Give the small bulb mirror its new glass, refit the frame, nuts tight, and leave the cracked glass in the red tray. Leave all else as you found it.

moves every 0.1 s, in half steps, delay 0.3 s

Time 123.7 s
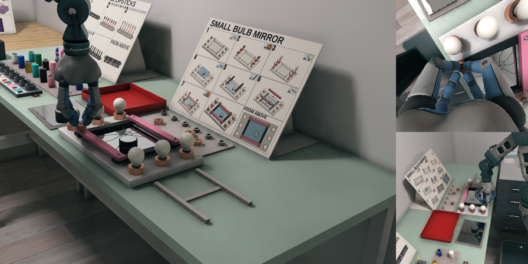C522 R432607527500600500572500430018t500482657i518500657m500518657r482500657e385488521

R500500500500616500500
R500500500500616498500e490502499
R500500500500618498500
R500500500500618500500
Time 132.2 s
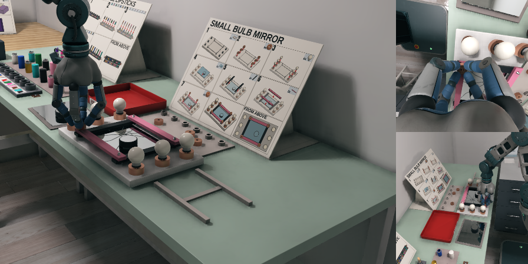C522 R432608528500600500597500524018t500481658i519500658m500519657r482500657e386488521

R502506498498380500500
R502506498500382500500m500499500r501500500
R502506500500380500500i498500500e504506501
R502506500500380500500r502500499
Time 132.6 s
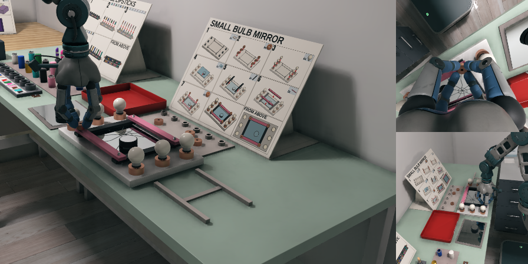C522 R432608528500600500544500590019t500481657i519500658m500519658r479500658e386487521

R500506500500380498500t500501500m500498499r502500499
R502506500500380500500r503500499
R502506500500380500500
R500506500500380498500i498500499r503500499
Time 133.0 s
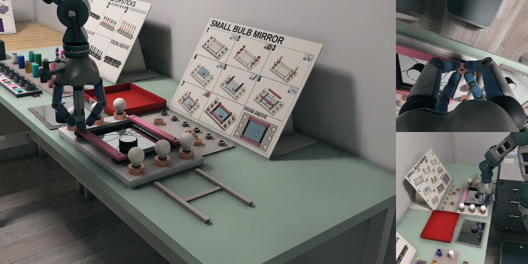C522 R432608528500600501459499591019t500481657i519500658m500520658r479500658e386488521

R500506500500388498500m500497499r504500499
R500506500500428500500t500501500r504500498
Ri498500499
R500506500500494500500r505500498
